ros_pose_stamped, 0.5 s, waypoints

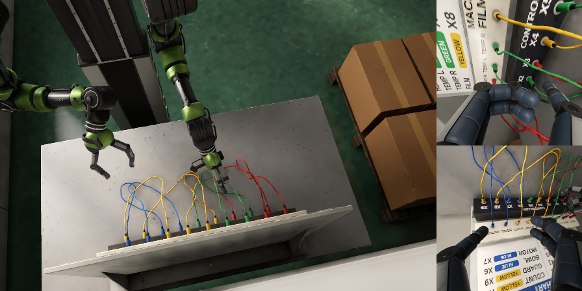R 322 -31 1106, 65 29 -70, -28 95 13, 70, tips 0 -44 144, 12 43 146, -12 43 146. L 433 304 1001, 93 26 -26, -25 -6 -97, 28, tips 0 67 146, 12 22 98, -12 22 98. Base. Camera 724 216 2153, -37 7 -93, 19 98 0
right_pose: {position: {x: 0.3224, y: -0.0310, z: 1.1056}, orientation: {x: -0.108, y: 0.915, z: 0.113, w: 0.371}}
right_gripper: {position: 0.0700}
right_thumb: {thumb_x: 0.0000, thumb_y: -0.0440, thumb_z: 0.1443}
right_index: {index_x: 0.0115, index_y: 0.0434, index_z: 0.1455}
right_middle: {middle_x: -0.0115, middle_y: 0.0427, middle_z: 0.1456}
left_pose: {position: {x: 0.4326, y: 0.3037, z: 1.0011}, orientation: {x: -0.630, y: 0.481, z: -0.368, w: 0.486}}
left_gripper: {position: 0.0280}
left_thumb: {thumb_x: 0.0000, thumb_y: 0.0668, thumb_z: 0.1456}
left_index: {index_x: 0.0115, index_y: 0.0218, index_z: 0.0976}
left_middle: {middle_x: -0.0115, middle_y: 0.0216, middle_z: 0.0979}
base: {forward: 0.0000, left: 0.0000, turn_left: 0.000}

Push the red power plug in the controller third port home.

right_pose: {position: {x: 0.3225, y: -0.0310, z: 1.1055}, orientation: {x: -0.108, y: 0.915, z: 0.114, w: 0.371}}
right_gripper: {position: 0.0698}
right_thumb: {thumb_x: 0.0000, thumb_y: -0.0439, thumb_z: 0.1446}
right_index: {index_x: 0.0115, index_y: 0.0433, index_z: 0.1456}
right_middle: {middle_x: -0.0115, middle_y: 0.0423, middle_z: 0.1452}
left_pose: {position: {x: 0.4833, y: 0.3199, z: 0.9713}, orientation: {x: -0.631, y: 0.481, z: -0.368, w: 0.485}}
left_gripper: {position: 0.0276}
left_thumb: {thumb_x: 0.0000, thumb_y: 0.0669, thumb_z: 0.1456}
left_index: {index_x: 0.0115, index_y: 0.0219, index_z: 0.0976}
left_middle: {middle_x: -0.0115, middle_y: 0.0219, middle_z: 0.0979}
